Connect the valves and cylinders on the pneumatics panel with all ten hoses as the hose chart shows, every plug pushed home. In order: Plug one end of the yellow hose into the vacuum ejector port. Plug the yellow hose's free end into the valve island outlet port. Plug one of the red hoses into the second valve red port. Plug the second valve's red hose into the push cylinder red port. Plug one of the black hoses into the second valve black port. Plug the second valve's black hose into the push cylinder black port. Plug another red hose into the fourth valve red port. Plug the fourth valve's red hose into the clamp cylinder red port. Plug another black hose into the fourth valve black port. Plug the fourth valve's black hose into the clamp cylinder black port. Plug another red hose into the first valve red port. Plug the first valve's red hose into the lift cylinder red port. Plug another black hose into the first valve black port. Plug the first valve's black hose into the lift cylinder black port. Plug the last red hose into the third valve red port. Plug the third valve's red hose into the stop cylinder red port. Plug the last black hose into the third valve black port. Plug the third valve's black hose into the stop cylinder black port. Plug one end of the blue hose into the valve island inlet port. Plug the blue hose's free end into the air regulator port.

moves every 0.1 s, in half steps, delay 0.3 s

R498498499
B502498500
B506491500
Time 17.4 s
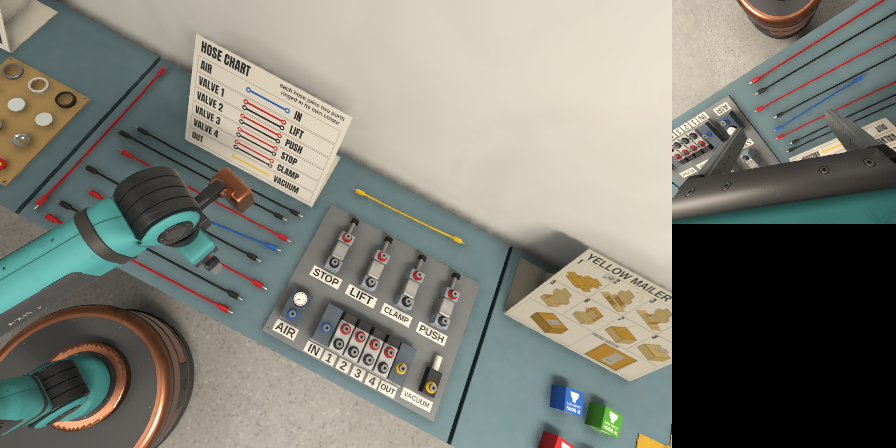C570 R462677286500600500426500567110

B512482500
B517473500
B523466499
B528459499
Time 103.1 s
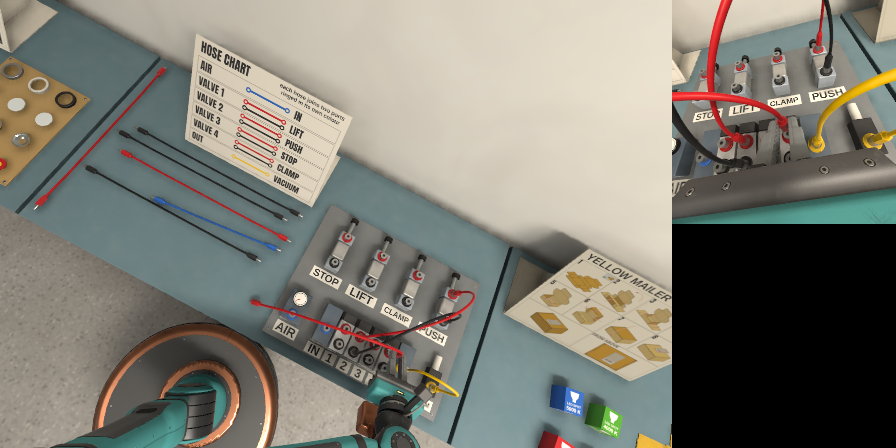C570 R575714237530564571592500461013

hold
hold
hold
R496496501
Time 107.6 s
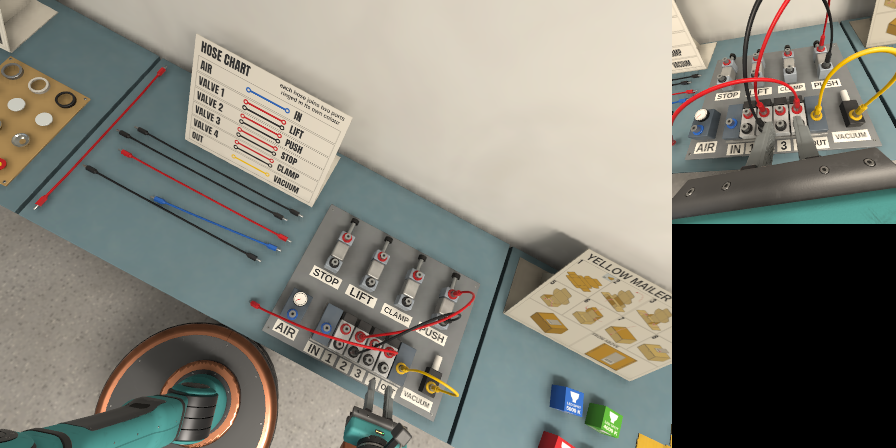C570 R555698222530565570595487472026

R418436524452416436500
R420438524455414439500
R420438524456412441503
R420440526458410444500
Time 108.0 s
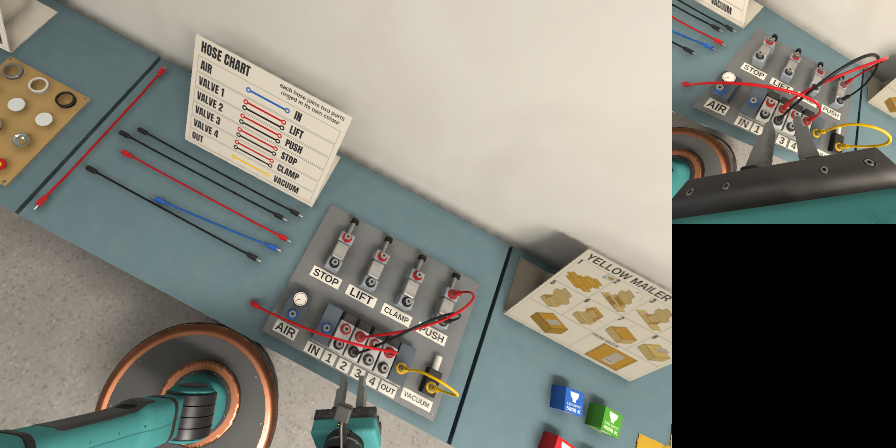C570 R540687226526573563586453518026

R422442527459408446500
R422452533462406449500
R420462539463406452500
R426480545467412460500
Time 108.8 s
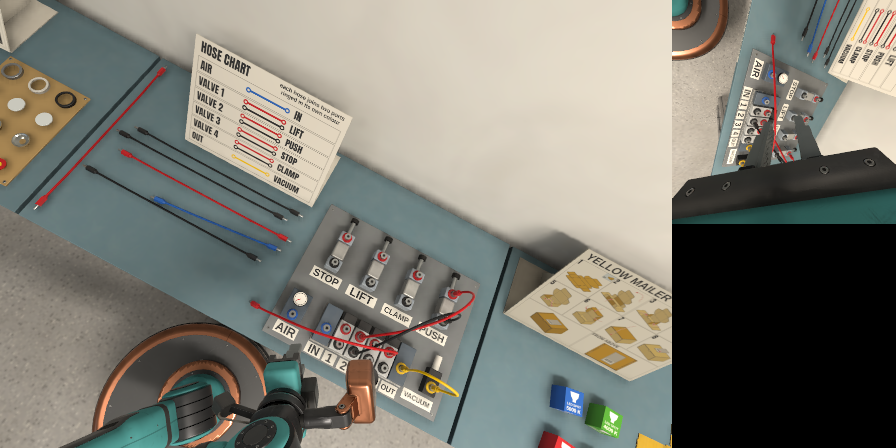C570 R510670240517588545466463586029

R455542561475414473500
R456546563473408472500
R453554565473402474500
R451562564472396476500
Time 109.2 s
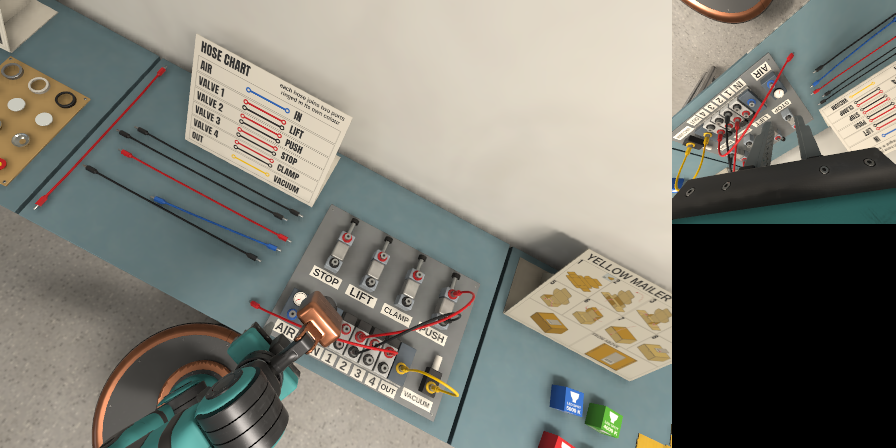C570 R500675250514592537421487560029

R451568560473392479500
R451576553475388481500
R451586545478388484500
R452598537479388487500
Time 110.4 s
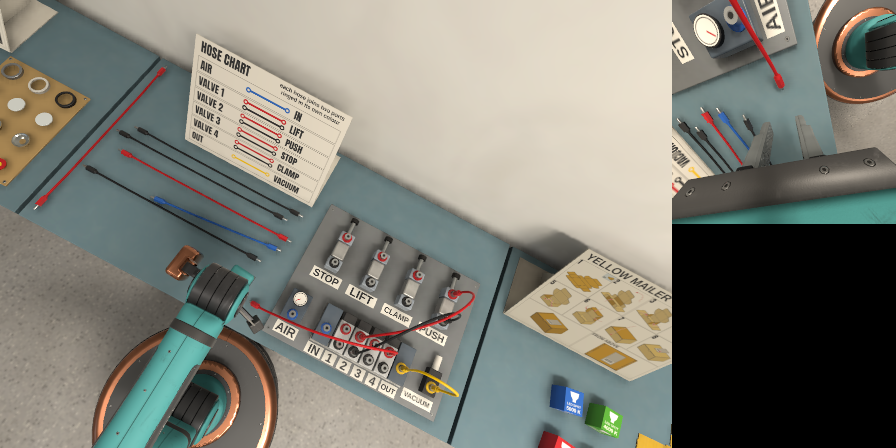C570 R478720270502599511448511415032

hold
hold
R501500498
hold
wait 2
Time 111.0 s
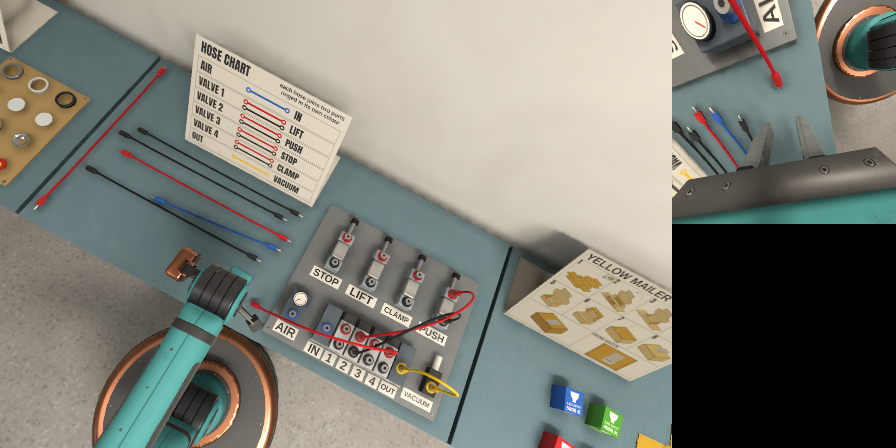C570 R477722270501599512449510415032

R511512493503498505500
R525526487506494513500
R538542481510492520500
R542548480511490523500
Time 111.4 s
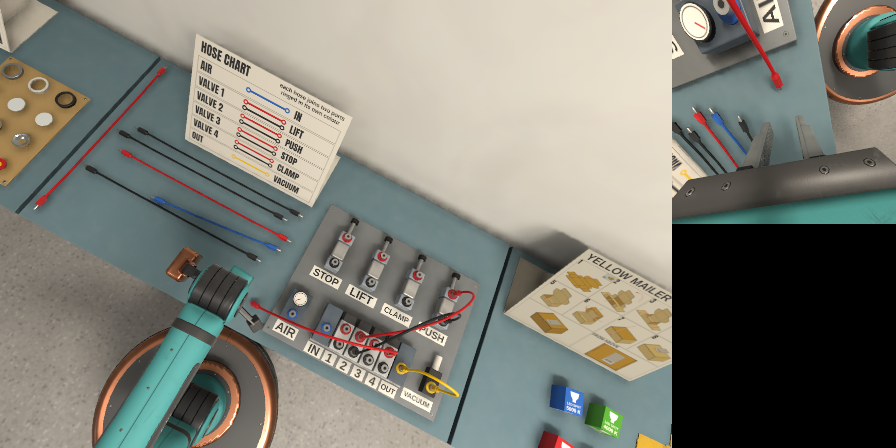C570 R477722270501599512449510415032

R538550481507494517500
R530546487
R518538491
R510528495
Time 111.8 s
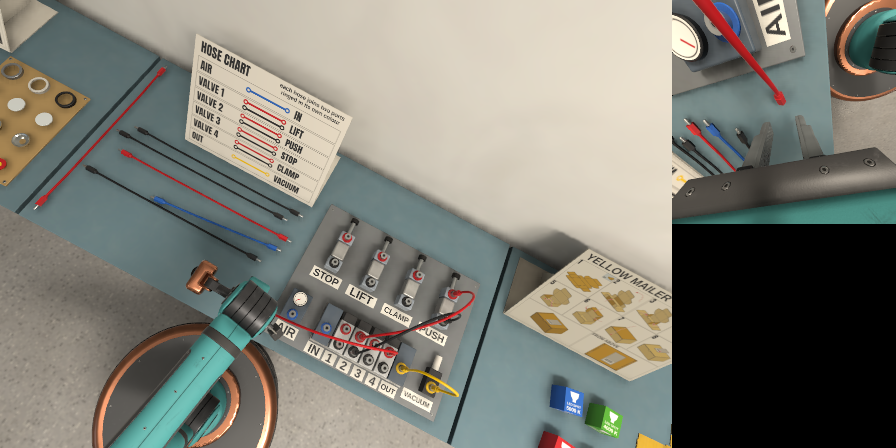C570 R484730267487598517452509413032

hold
R503504499
hold
R501498498500500500467
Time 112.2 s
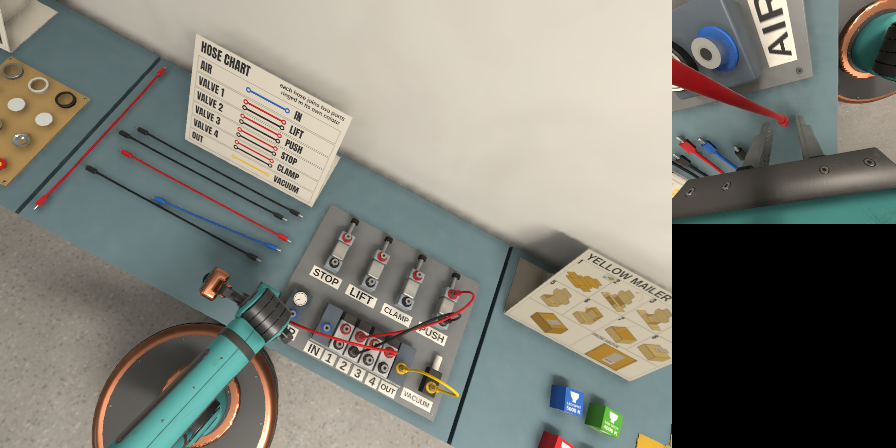C570 R487737266485597518453509412032

hold
hold
R498498499
hold
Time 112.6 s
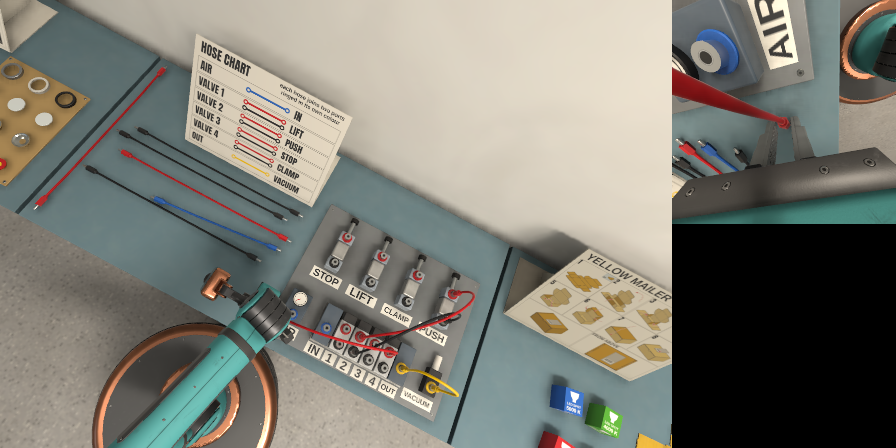C570 R488737266485597517452509412013

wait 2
R501476498
R504450499
R517422506
R532410517
R557414538497500495500
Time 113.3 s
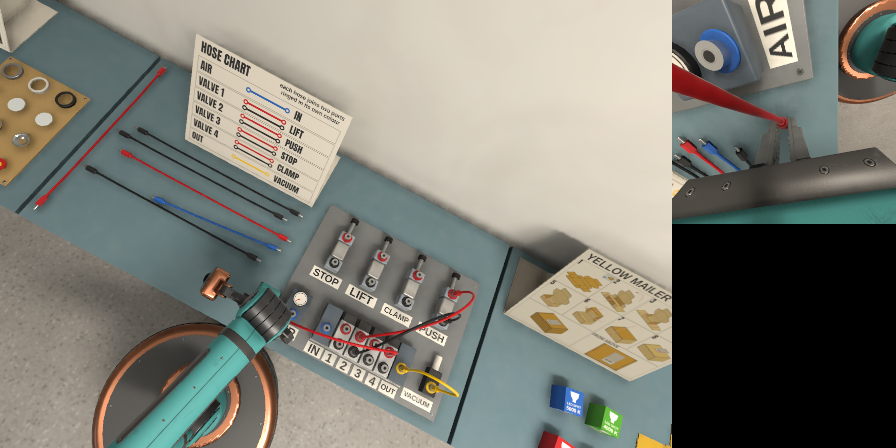C570 R488735266485597517453509412013

R576428557493500489500
R590444572489500482500
R596456580485500476500
R599462583482500471500
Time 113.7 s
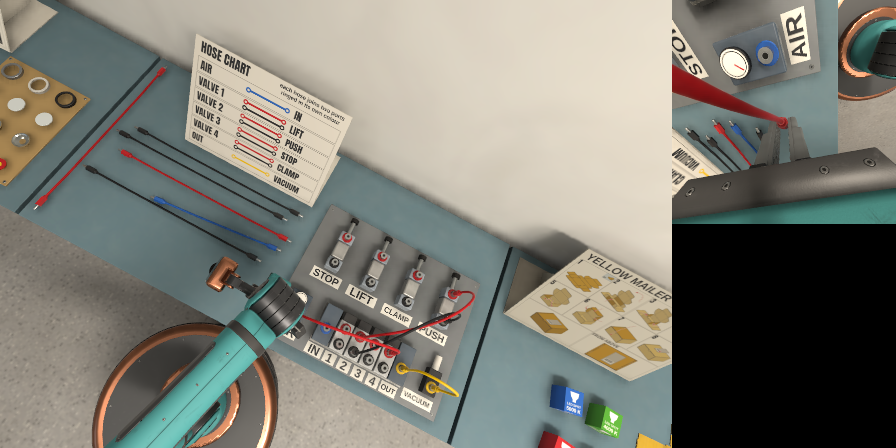C570 R497718272488598516453509412013

R599464583482500471500
R601466576483500469500
R604468568483498469500
R613476552481498468500
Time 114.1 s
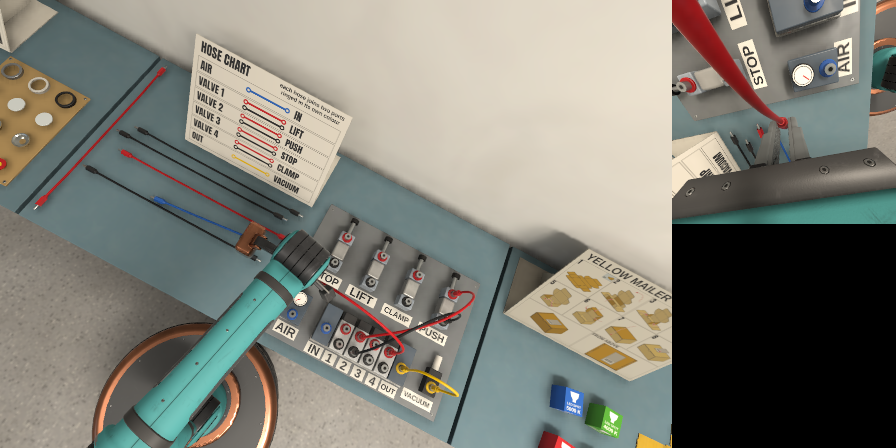C570 R515711287504600505454506411013

R620484538480500470500
R625492518480500470500
R627498504481500468500
R626502493481500468500
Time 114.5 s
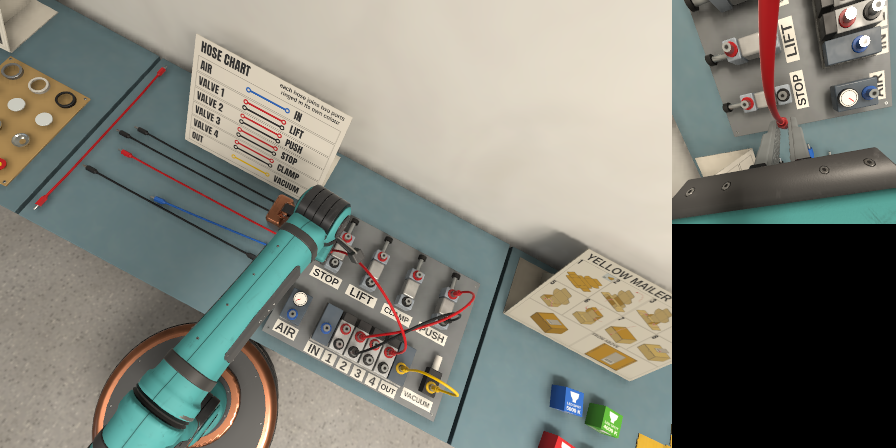C570 R533706297520598495455505411013

R627504492480500470500
R628504488484500473500
R628504481486500479500
R625504466492500487500
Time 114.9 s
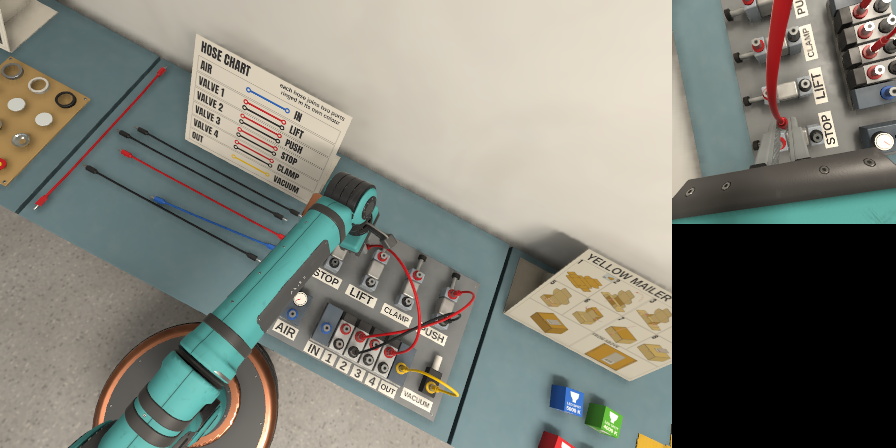C570 R557706299538591483456502410013

R619508453496500492500
R602516445
R583526447
R553534461
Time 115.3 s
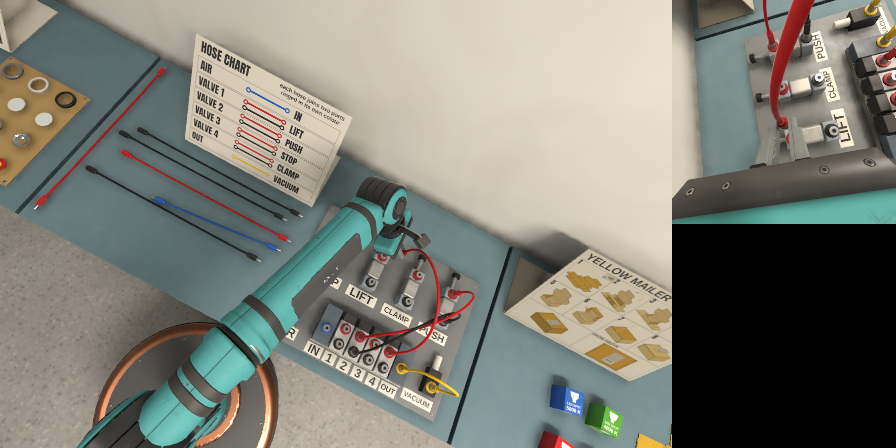C570 R583708295548584476456500410013

R531534477
R512522489
hold
hold
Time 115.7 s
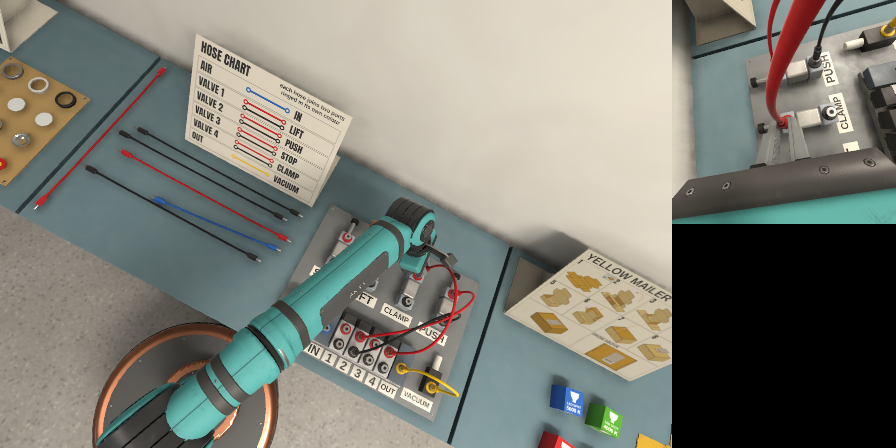C570 R596714288549584476456500410013

hold
hold
R499498497
hold
R497498497
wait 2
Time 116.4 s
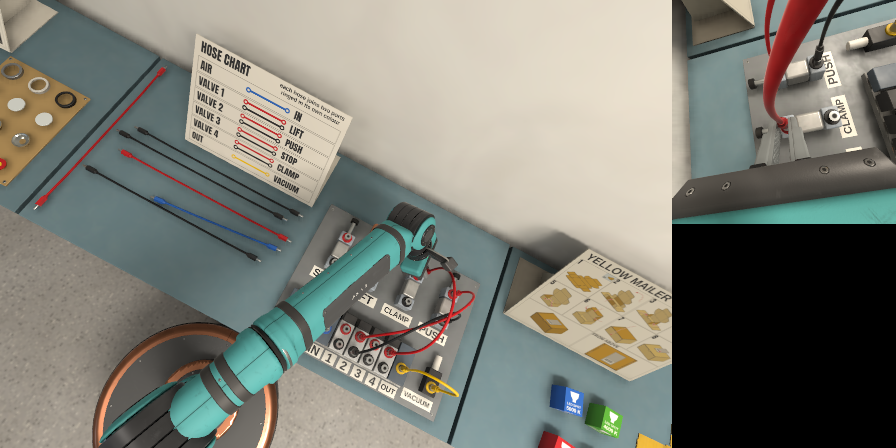C570 R596715287549584476456500410013

hold
R500508500
R500520500498498499500
R500526500
R498524499
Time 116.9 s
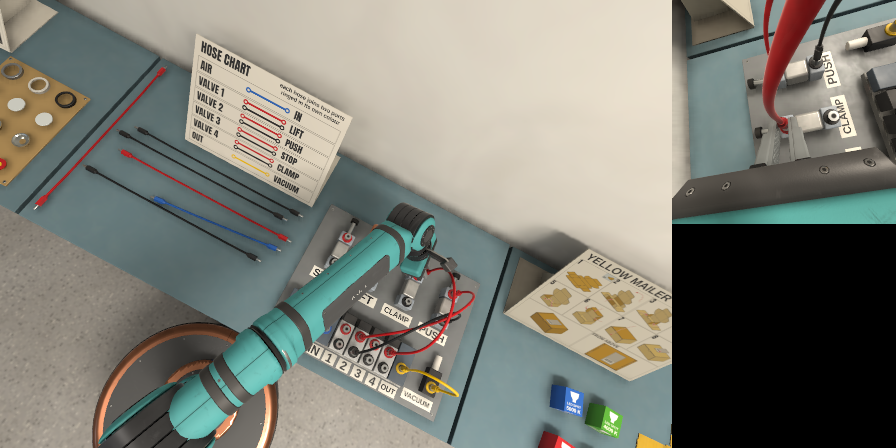C570 R596715287549584476456500410013

R498518499
R498512499
hold
hold
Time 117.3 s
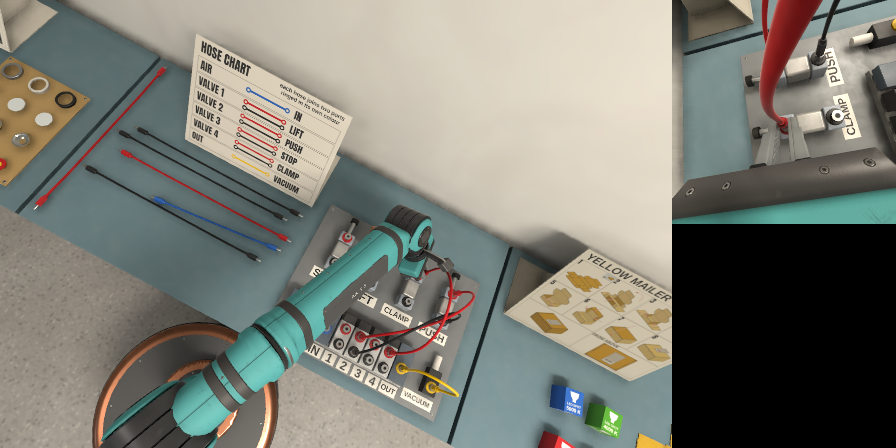C570 R596720287549584476457500410013

R498504499
hold
hold
R498510499501500503500
R498514499
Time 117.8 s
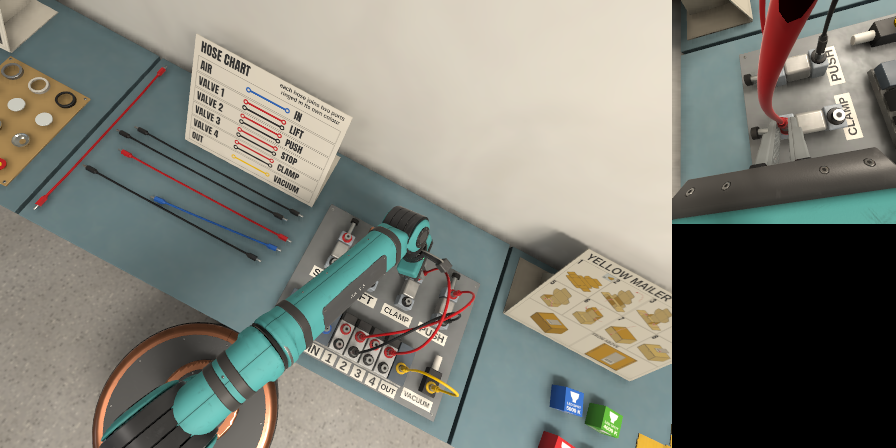C570 R596721287550583476457500410013

R498522499503500503500
R500526500503502505500
R501524498
hold
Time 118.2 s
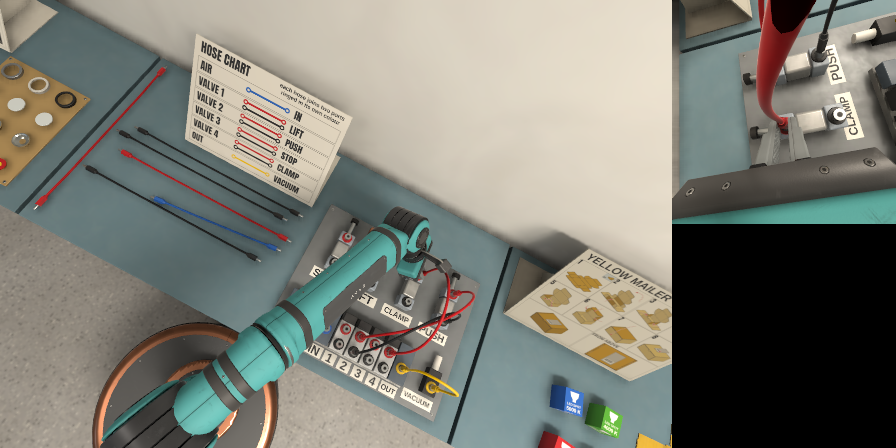C570 R596722287550583476457500410012

hold
R501504498499498502500
R501496498500500500500
R501494498500500500500
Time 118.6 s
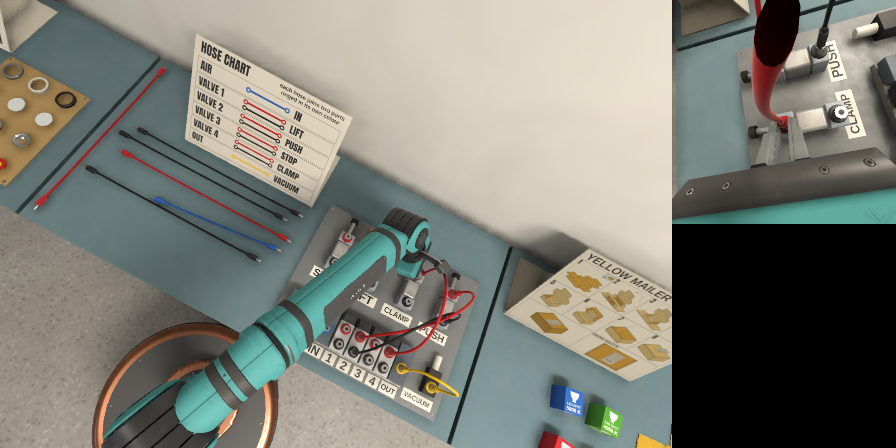C570 R596723287549584476456500410012

hold
hold
R501496498501500498515
R498496499
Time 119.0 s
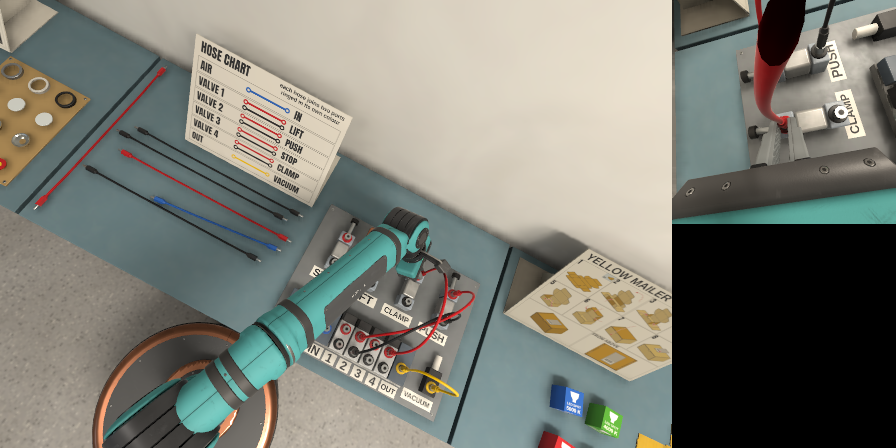C570 R596723287548584476456500410012

R483478507
R461458521
R431446542
R405450559
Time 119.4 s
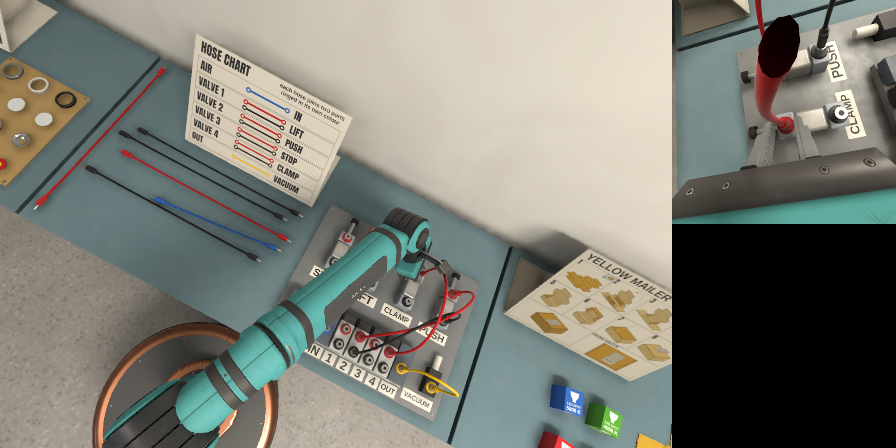C570 R596722287549584476456500410027

R383464560503508497500
R372478550511518493500
R369488532526544485500
R374492517541568478500
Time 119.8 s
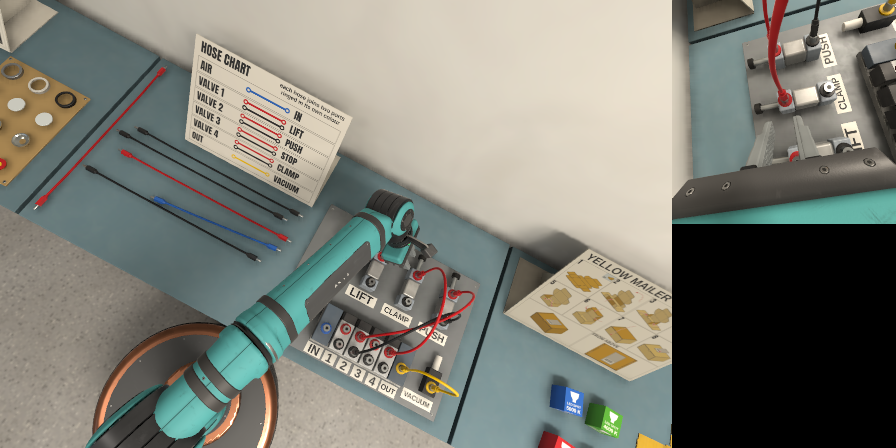C570 R583714295549584476456500410027

R388496507549586472500
R400498503554590470500
R407498501554590470500
R408498499556590470500
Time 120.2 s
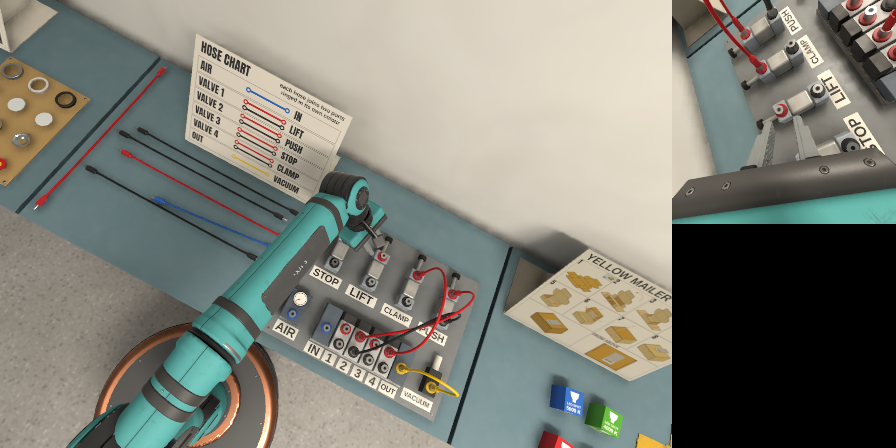C570 R559712301551583475432521430027

R408498499556590470503
R408498497557588468500
R408498497555588468500
R407500494557588468500
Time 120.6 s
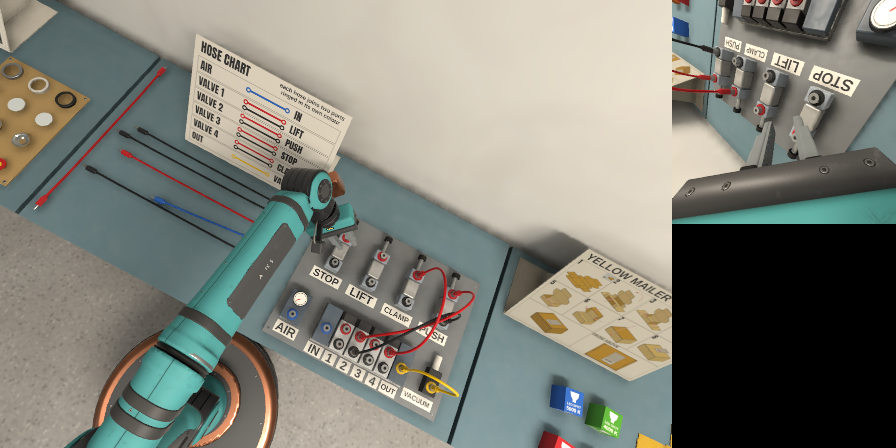C570 R542712302552581474415552491027

R407504494557588466500
R408508491557588466500
R408512491557586466500
R411520489559584469500
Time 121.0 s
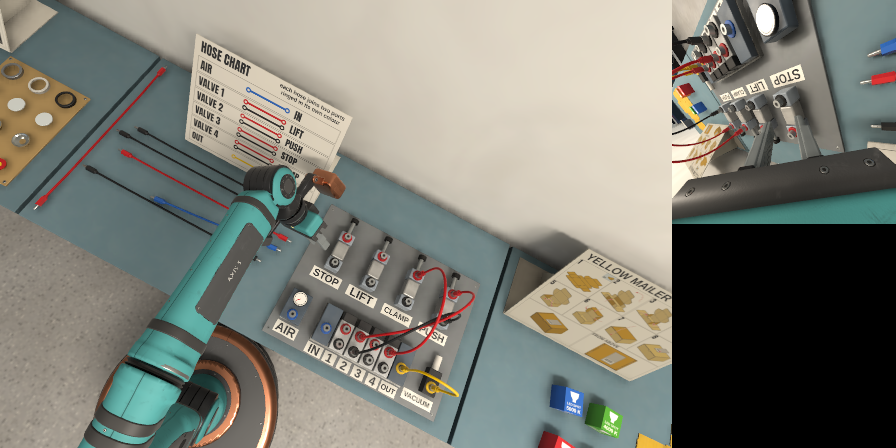C570 R525712301554580474440559555030

R411524489559584469503
R405534488556580470500
R395542486554578470500
R399544486542560476500
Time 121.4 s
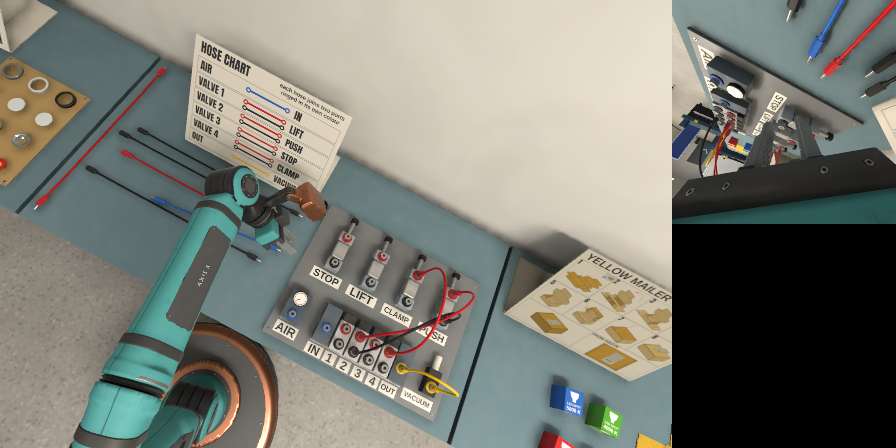C570 R506716299557578473501532595033

R413538488526538485500
R443526494
R472512497504506501500
hold
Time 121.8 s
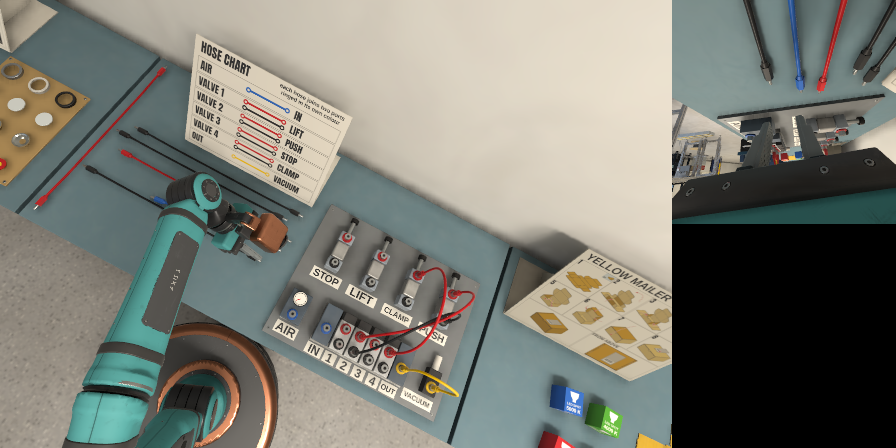C570 R488723297558576472542501591033

hold
hold
R499502497
R499520497
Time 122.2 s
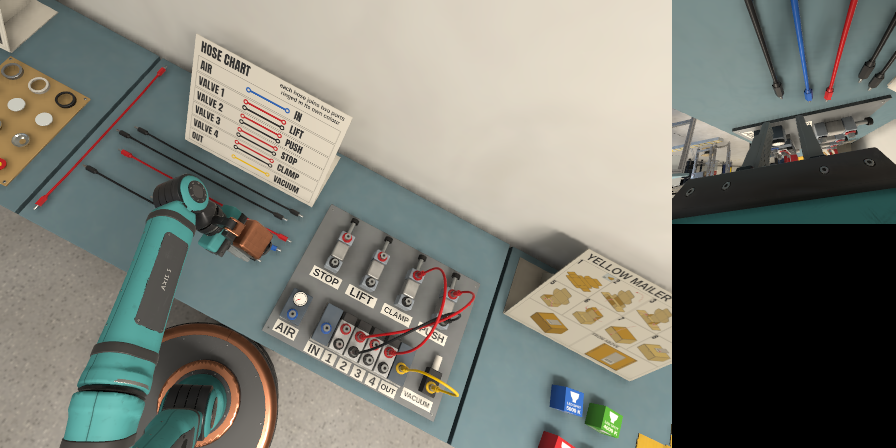C570 R484725297558577472544500590033

R499542497
R498560499
R498562499
R499552497
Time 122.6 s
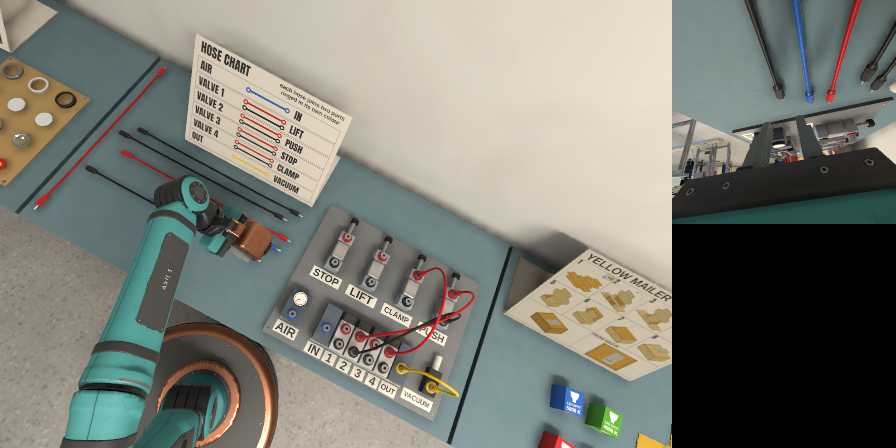C570 R484727297557577472544500590033

R501536498
R501518498500500500500
hold
hold
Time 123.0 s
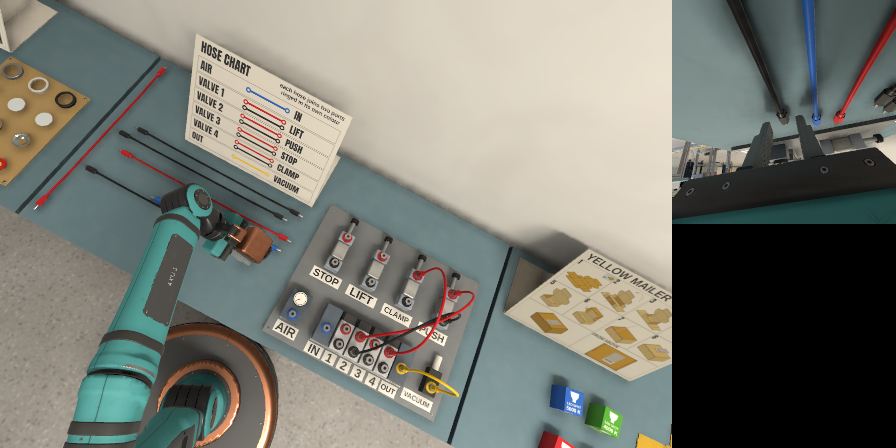C570 R484738297557577472544500590033

R499498497500500500467
hold
hold
hold
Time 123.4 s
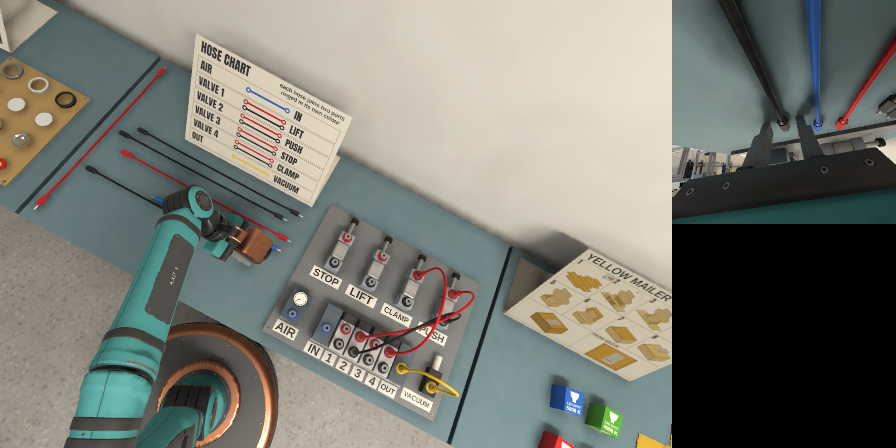C570 R484740297557577471544500590026

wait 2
R504472495
R508448490503502499500
R522422472509504499500
R535416453518508497500
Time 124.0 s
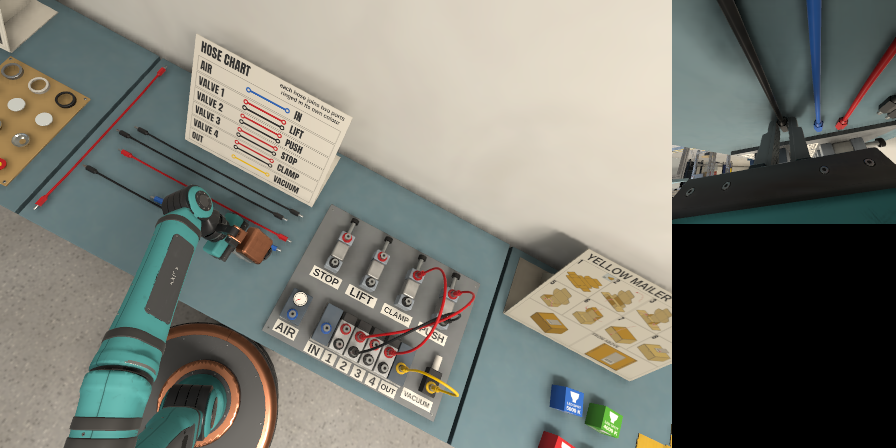C570 R484739297557577471544501590013

R547424435537516496500
R552440427555524493500
R552456427567530495500
R550462432570532498500
